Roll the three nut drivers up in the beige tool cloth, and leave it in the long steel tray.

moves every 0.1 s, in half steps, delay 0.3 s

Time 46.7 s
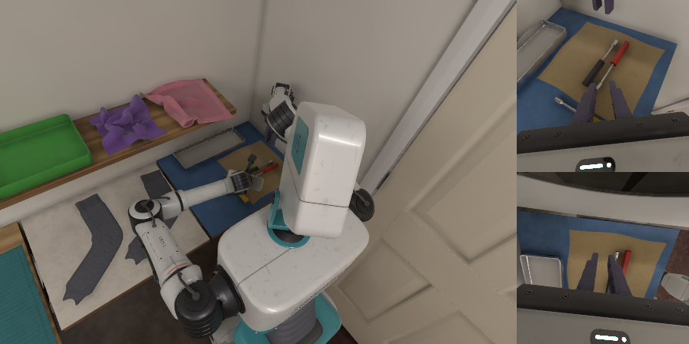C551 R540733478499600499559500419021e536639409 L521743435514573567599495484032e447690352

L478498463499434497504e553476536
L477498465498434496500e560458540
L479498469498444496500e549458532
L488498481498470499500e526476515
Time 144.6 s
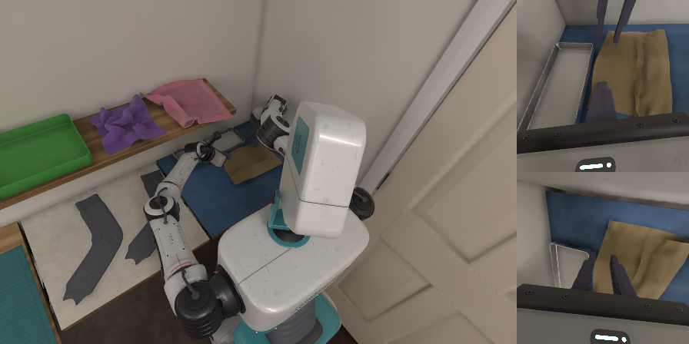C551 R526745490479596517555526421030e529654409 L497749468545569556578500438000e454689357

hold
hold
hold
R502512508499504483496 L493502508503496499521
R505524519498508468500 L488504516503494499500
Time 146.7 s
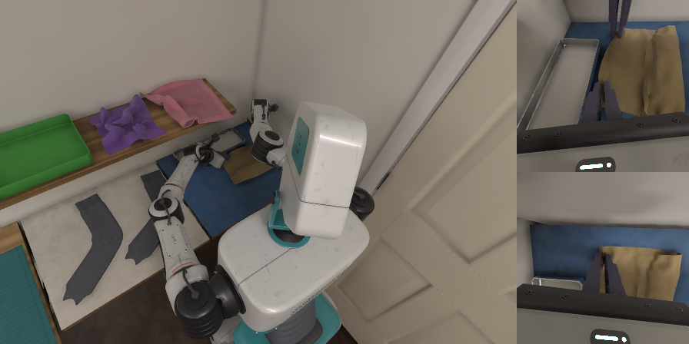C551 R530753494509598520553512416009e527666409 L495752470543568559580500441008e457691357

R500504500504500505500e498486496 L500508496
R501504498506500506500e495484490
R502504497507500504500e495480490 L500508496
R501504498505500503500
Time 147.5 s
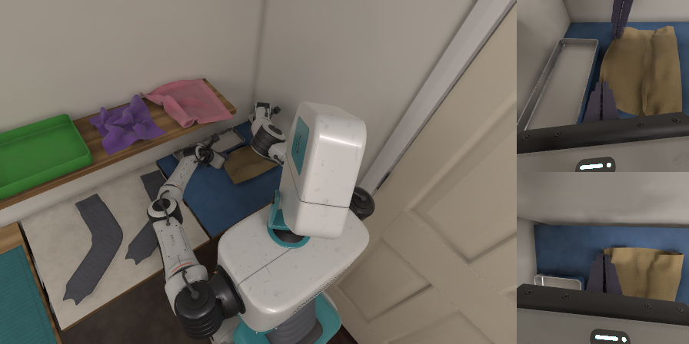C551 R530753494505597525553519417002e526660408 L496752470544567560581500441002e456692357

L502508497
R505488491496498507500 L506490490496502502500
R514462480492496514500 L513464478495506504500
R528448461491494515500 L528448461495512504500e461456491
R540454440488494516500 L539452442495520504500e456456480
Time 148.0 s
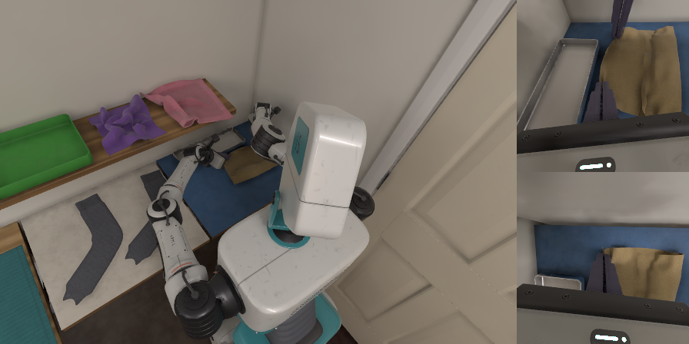C551 R531751493501597523553519417002e527658407 L497751468544569558580500440002e455691356

R549470427486496512500 L548468428493524503500e460466481
R553484422486498508500e515444486 L553482422493526503500
R554496421488498504500e517448487 L553496422495524504500
R555508423490498501500e520454491 L549508427496522502500
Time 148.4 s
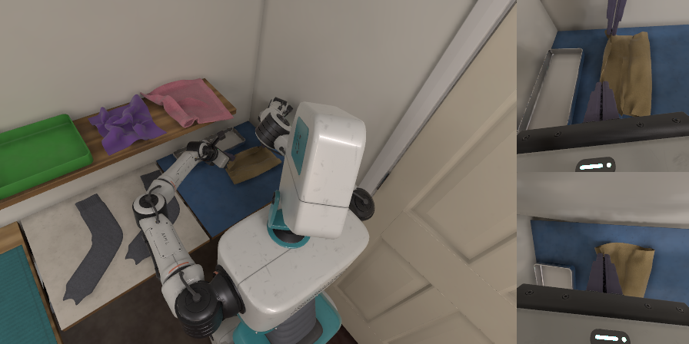C551 R538743481491598516554519418002e529644405 L504742457548572551572501431002e446682353

R548518431492500498500e516466493 L546518434496516502500
R539524442494500499500 L541524443497508501500
R532530454 L531530456
R523536465497500498500 L521536468
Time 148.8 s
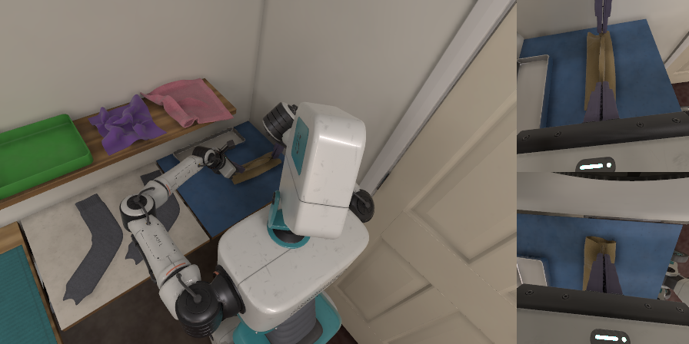C551 R550744465489599510554514417002e533634402 L514743441553574541561500421002e441680350

R513526482 L513528482
R504512493 L504512493500502500500
R501502498
hold
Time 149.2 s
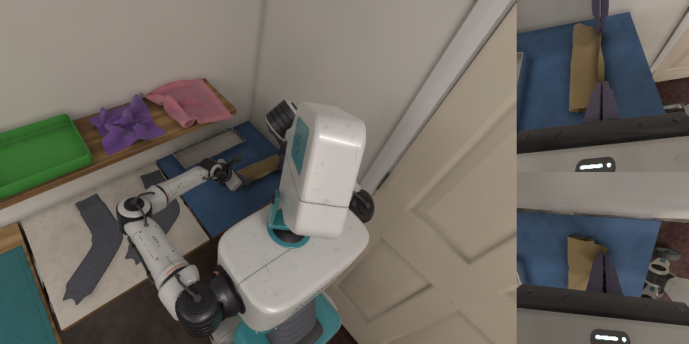C551 R555751457490599508554512417002e534634403 L520749434554574540560500420002e440681348

R500500500500500500516 L500500500500500500510
L500498500
R499498502 L500496500500500500514
R494496499496498500500 L498488499
R488498493490496501500 L497474498500500500524
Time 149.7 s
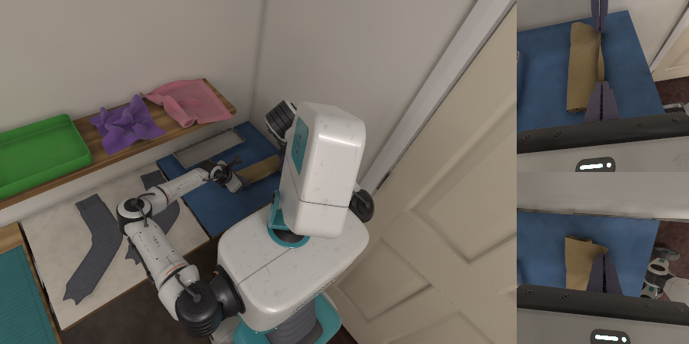C551 R555751457490599508554512417009e534634403 L520750434554574540559500420002e440681348

R472500481483496506500 L499472502
R452500467475498511500e509502512 L501480505
R441498458472498516500 L505490508
R440496457472498520500 L505494508
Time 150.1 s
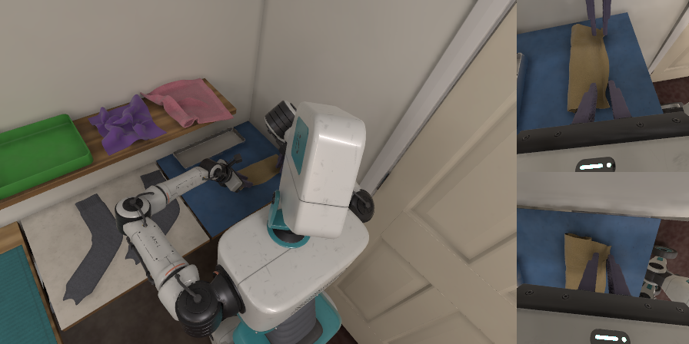C551 R553750456489599502556508417018e533635404 L519746433554574540560500420026e439679348

R464500460479500515500 L506498506
R497506463487500506500 L504500505
R517510468493500500500 L505500503
R519512476497500498500 L505500503
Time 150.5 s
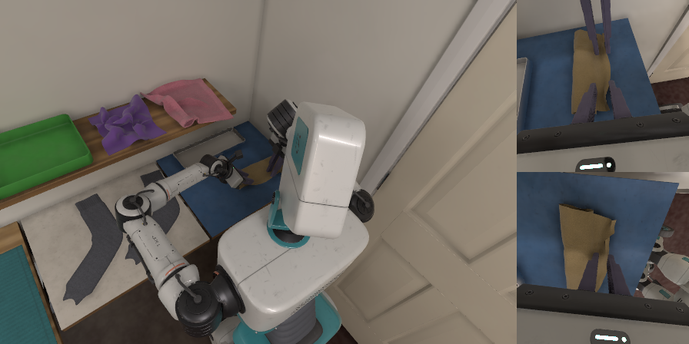C551 R540750446476595481557498418018e536635407 L520744435554574540559500420026e440678349

R513510487
R504504493
hold
hold
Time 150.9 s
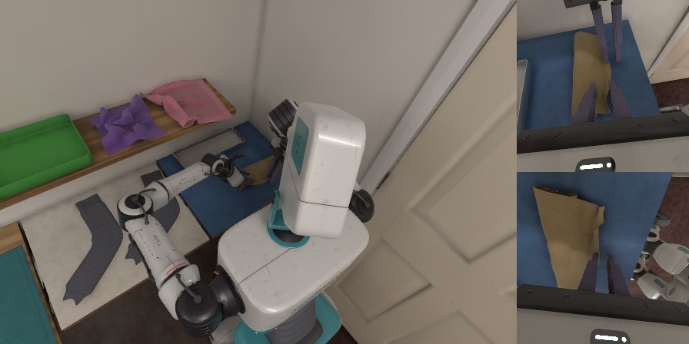C551 R543752441476595478556495418018e536636407 L521744436554574540559500420026e441678350

L491512483
L484526469
L488534474
R502498501 L498536487
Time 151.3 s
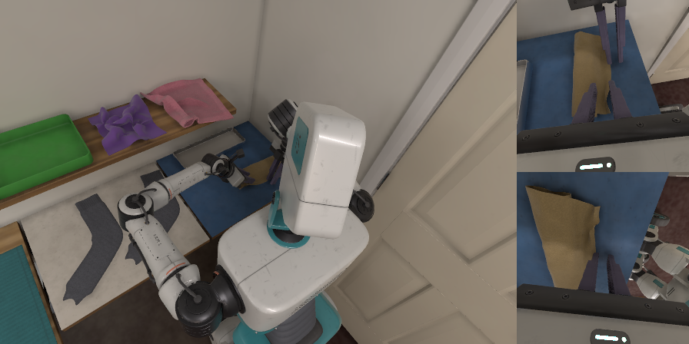C551 R543752440477595478556495418018e536636407 L521744435554574540559500420026e440678349

R505480503503500502500 L512526479
R508462510507500500518e506468483 L521508468498500499512
R520458533513500489500 L512474477
R531468561520500479537 L494452499499500502530
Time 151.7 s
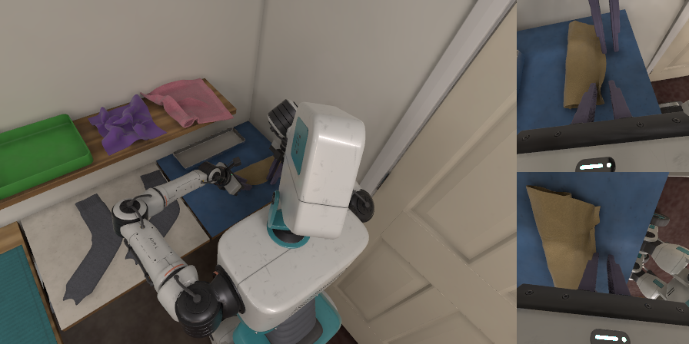C551 R544752441477595478557495418018e536634406 L519751431554574540559500420026e437681346

R526482581523500474500e479514485 L470456526497502505500
R517494592521500473527e485522498 L451474547495504509518
R510500599522500471500e486532508 L439490559491504511500
R506502595523500474500e481540508 L439498559491504511500
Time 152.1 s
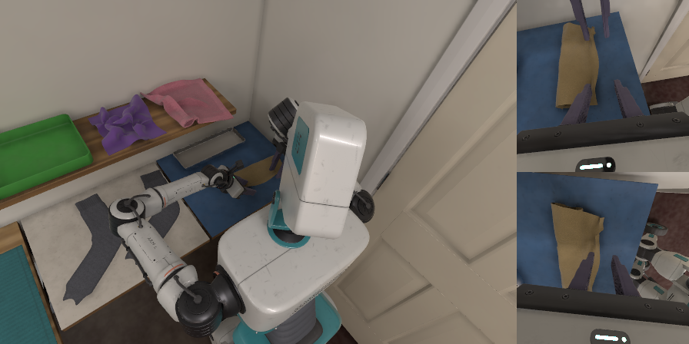C551 R549744450486598490556499417055e533633402 L520745428553575540559500420056e436676346

R502502559514500485500 L463498538
hold
L499500502
L500500500499500502500
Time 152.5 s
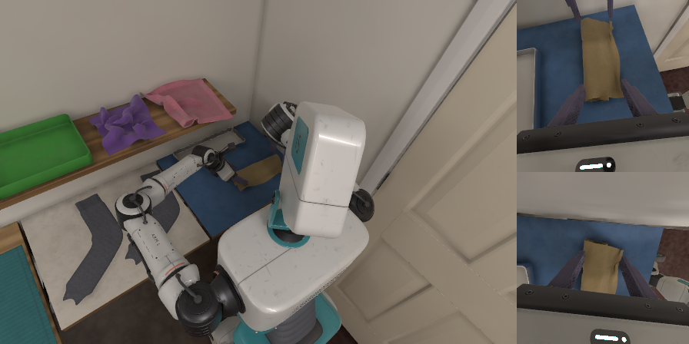C551 R551744471506600504556500417074e530640404 L507743440549581533557500418074e442677351

hold
hold
R499520502 L500520500503500499500
R498538503500500500497 L499538502504500498497
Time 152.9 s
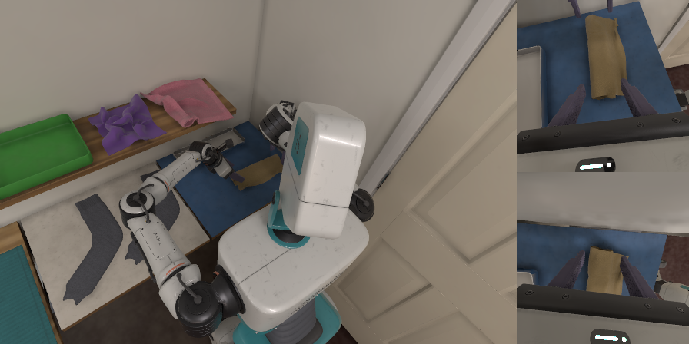C551 R551744471507600505556500417074e530640404 L507743440548581533557500418074e442677351

R498548503 L498548503503500495500
R498542503 L498542503
R501526498 L503524499
R503508495502500501460e502496501 L505508496500500500460
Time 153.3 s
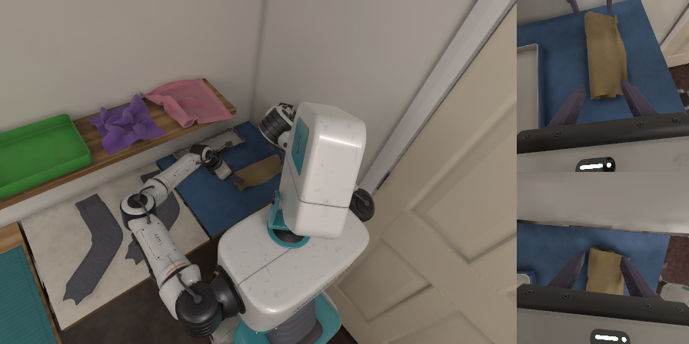C551 R551749471507600505556500417074e530644406 L507748441550580534557500418074e442682350

R504500493502500501460e503490499 L503500495500500500460
R504498498500500500490e501494498 L503500495500500500490
R501500498500500500490e501498498 L502500497500500500490
R502500497500500500490e501498498 L501500498500500500490
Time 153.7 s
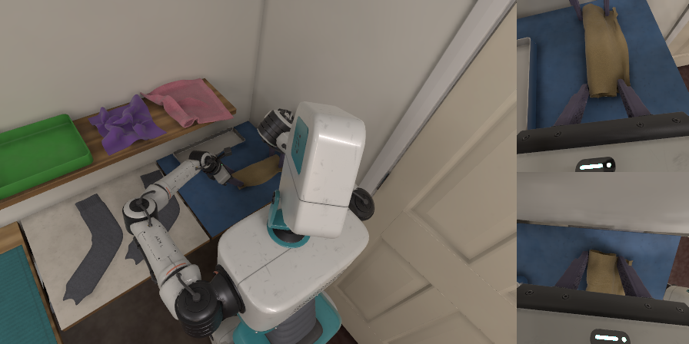C551 R551754470506600505556501417040e530645407 L508752440551579535557500418040e442684350

R502500497500500500490e500498500 L501500498500500500490
R501500498500500500490 L502500497500500500490
R501500498500500500490 L504500498500500500490
R502500497500500500490 L503500499500500500490
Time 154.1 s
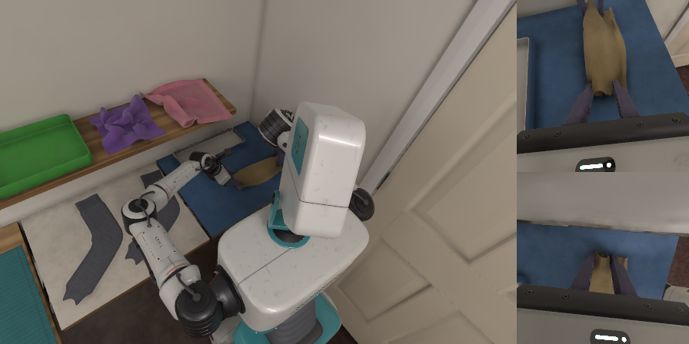C551 R551754470506600505556501417040e530644406 L508752440551579535557500418041e442684350

R501500498500500500490 L501500498500500500490
R500500500500500500490 L501500498500500500490
R500500500500500500490
R502500501500500500494
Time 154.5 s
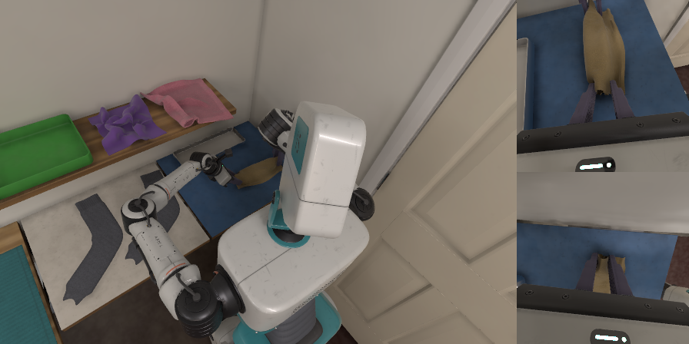C551 R552754469506600505556501417031e530644406 L508752439551579535557500418031e442683350

R500500500500500500494 L500500500500500500490
R500500500500500500494 L500500500500500500490
L500500500500500500493
L500500500500500500495
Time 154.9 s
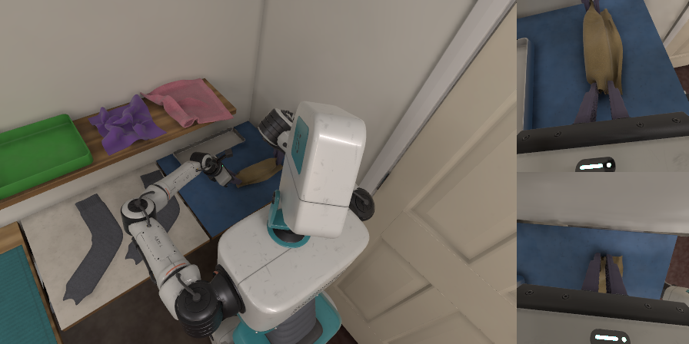C551 R552754470506600506556501417020e530644406 L508752439551579535557500418021e442683350

L500500500500500500495
L500500500500500500495
hold
hold
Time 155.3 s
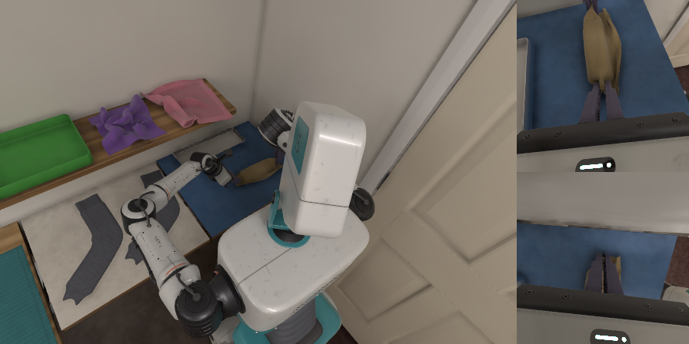C551 R552754469506600506556501417004e530644406 L509752439551579535557500418007e442683350

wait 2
R500480500 L499480502
R498458499 L501458503501500498500
R497442498e506464483 L502440501504500493500
R498440496e514456485 L499440497507500488500
R498462499e512468491 L498462499507500492500
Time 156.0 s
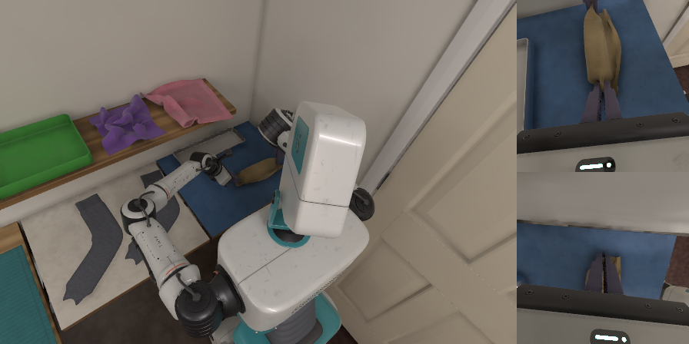C551 R552751470506600506556501417004e530642405 L508749440551579535557500418007e441681350

R498488499e505490499 L500488500
hold
L500500500
hold
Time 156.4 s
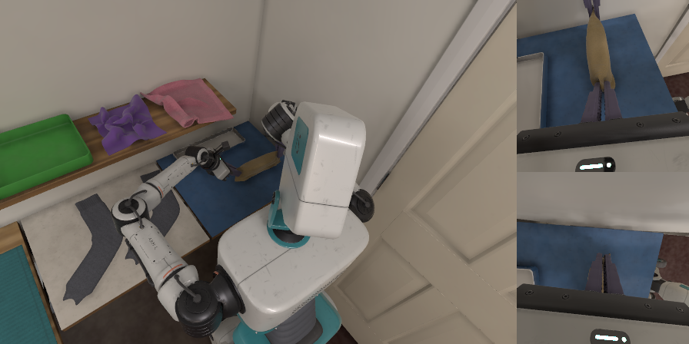C551 R551741469506600506556501417004e532635402 L508740439555574538557500418007e438679347

hold
hold
hold
hold
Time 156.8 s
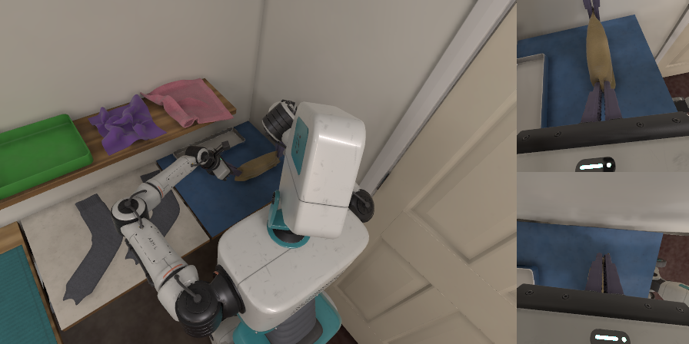C551 R551741469506600506556501417004e532636402 L508740439555575538557500418007e438679347

hold
R468492514507496516500 L469492512515494507500
R436486525515492533500e530460504 L439486524531486514500
R424482529520492537500e539456509 L427482529535486516500
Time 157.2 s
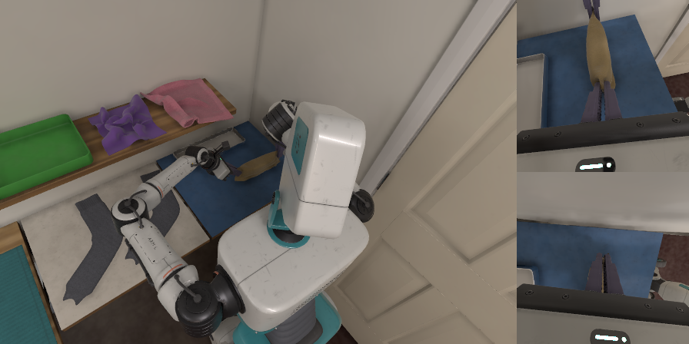C551 R551741469506600506556501417004e532636402 L508740439555574538557500418007e438680347

R424484529517492534500e527474509 L431484529533488515500e473476472
R426486535514494527500e509498508 L429486532528490512500e480484479
R426488537510496522500e494514506 L431488533520492510500
R426490537509496520500e489522507 L429490537516492508500
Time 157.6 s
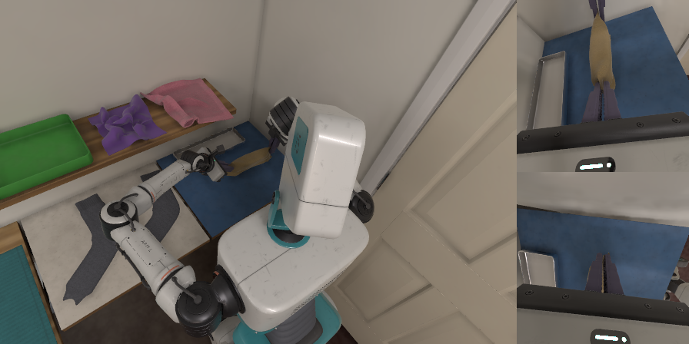C551 R538738474484597516558523422004e538629404 L496737444544569557562522425005e431675340

R428490538509496517500e484528507 L429490537516492508500
R428490538509496517500e484532507 L430490535515494507500
R428490538509496517500e490530513 L432490536515494507500
R431494541509496517500e490534513 L434496540514494508500
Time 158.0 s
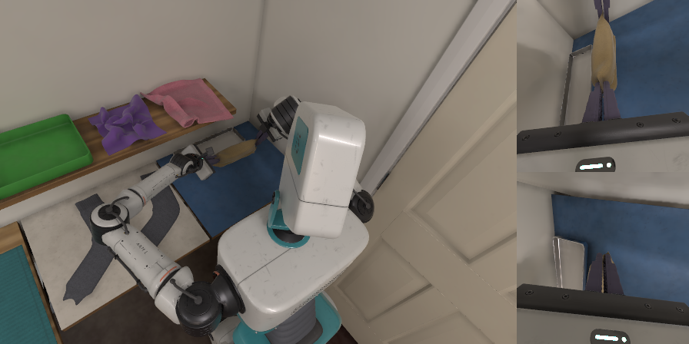C551 R522736483468592523556538426004e536633405 L481735452535562570565538434005e428675337

R436498545511498516500e489538514 L438498542515496509500
R443506548512498514500e489546514 L446506547515498509500
R452510553512500512500e493550519 L452510553515498509500
R458514554513500510500e495554520 L456512553513498510500
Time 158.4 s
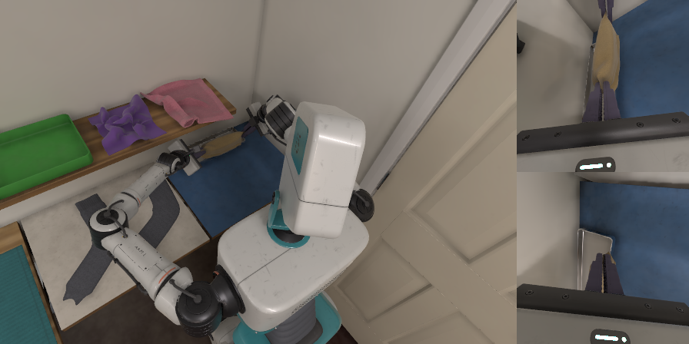C551 R505735493456585528552550431004e533641408 L465733462529555579564550442005e429680337

R461512549513500510500e499548518 L460512551513500510500
R477508531509500508500 L475510530508500507500
R493500512
hold
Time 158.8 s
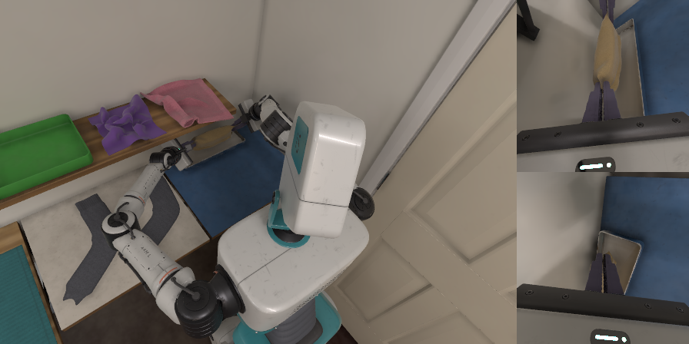C551 R496737504450579535549559436004e532653412 L455736473525549584561559447005e436690343

L500498500
hold
R500500500
hold
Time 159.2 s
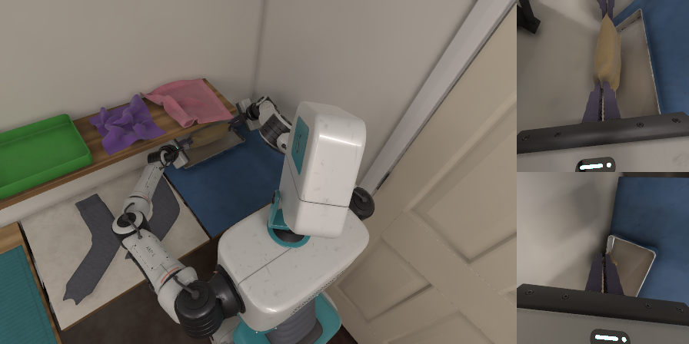C551 R495738506448577537548561437004e532654413 L454736474524548584560561448005e437691343

hold
hold
hold
hold
hold
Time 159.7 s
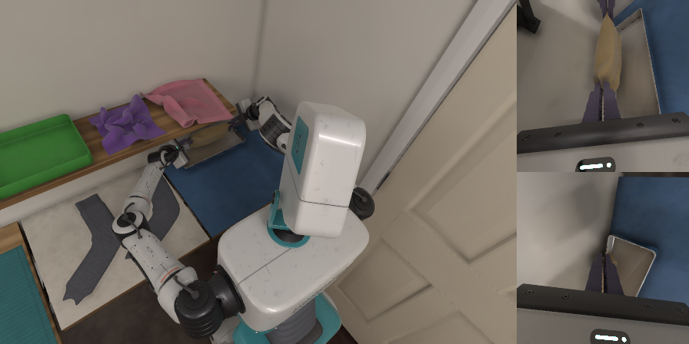C551 R495738506448577537547562437004e532654413 L454736475524548584560561448005e437691344

hold
hold
hold
hold
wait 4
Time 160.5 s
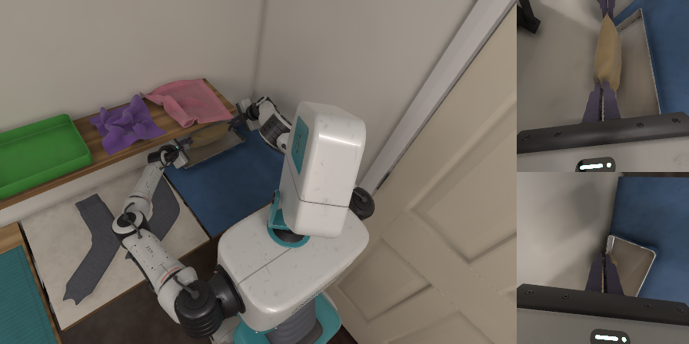C551 R495738506448577537547561437004e532654413 L454736475524548584560561448005e437691344

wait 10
R501516498e494516499 L501516498
R502532497e490528497 L502532497
R506536490497500498500e491528499 L507536492498500496500
R513528487494500494500e497512498 L511526486494500494500
